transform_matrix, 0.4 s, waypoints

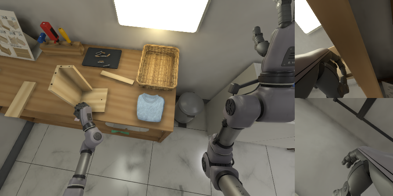R 525 -286 1330, 100 -5 -1, 2 14 99, 68, tips 14 5 124, 24 88 126, 5 88 125, -15 88 121, -37 89 109. L 473 415 825, 40 91 -10, -88 35 -33, 0, tips 15 -37 108, 21 -54 109, 5 -43 67, -12 -41 60, -27 -38 55. Base. Head 0 66. Camera 220 0 1528, 41 0 -91, 0 -100 0
right matrix: 0.053 0.016 0.998 0.525 0.989 0.140 -0.055 -0.286 -0.141 0.990 -0.009 1.330; gripper: 0.068; thumb: 0.014 0.005 0.124; index: 0.024 0.088 0.126; middle: 0.005 0.088 0.125; ring: -0.015 0.088 0.121; little: -0.037 0.089 0.109
left matrix: 0.271 -0.875 0.401 0.473 -0.218 0.350 0.911 0.415 -0.938 -0.334 -0.096 0.825; gripper: 0.000; thumb: 0.015 -0.037 0.108; index: 0.021 -0.054 0.109; middle: 0.005 -0.043 0.067; ring: -0.012 -0.041 0.060; little: -0.027 -0.038 0.055
base: 0.000 0.000 0.000
head: 0.000 1.150

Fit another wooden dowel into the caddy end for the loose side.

right gripper: 0.069; index: 0.024 0.087 0.125; middle: 0.005 0.089 0.125; little: -0.037 0.089 0.110
left matrix: 0.271 -0.875 0.401 0.472 -0.218 0.350 0.911 0.414 -0.938 -0.334 -0.096 0.832; thumb: 0.016 -0.039 0.108; index: 0.021 -0.052 0.108; little: -0.028 -0.038 0.055
